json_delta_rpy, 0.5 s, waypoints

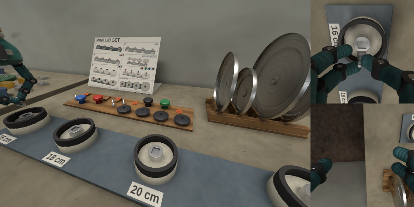R 308 -422 338, 0 1 -100, -1 100 1, 80, tips 0 -49 145, 12 48 147, -12 48 147. L 341 484 97, -8 -2 -100, 100 -5 -8, 4, tips 0 7 141, 12 -21 147, -12 -9 144. Base. Head 18 29. Camera 194 28 234, 83 27 -48, 31 -95 0

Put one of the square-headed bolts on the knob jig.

{"right": {"position": {"x": -0.1, "y": 0.0, "z": 0.1}, "grip": 0.64, "thumb": {"thumb_x": 0.0, "thumb_y": -0.1, "thumb_z": -0.1}, "index": {"index_x": 0.0, "index_y": 0.7, "index_z": 0.0}, "middle": {"middle_x": 0.0, "middle_y": 0.7, "middle_z": 0.0}}, "left": {"position": {"x": -0.7, "y": 1.7, "z": -8.5}, "rotation": {"roll": -0.1, "pitch": 0.2, "yaw": -0.7}, "grip": 0.02, "thumb": {"thumb_x": 0.0, "thumb_y": -1.4, "thumb_z": -0.6}, "index": {"index_x": 0.0, "index_y": -0.1, "index_z": 0.0}, "middle": {"middle_x": 0.0, "middle_y": 2.5, "middle_z": -0.9}}, "base": {"forward": 0.0, "left": 0.1, "turn_left": 0.0}, "head": {"pan": -0.2, "tilt": -0.1}}
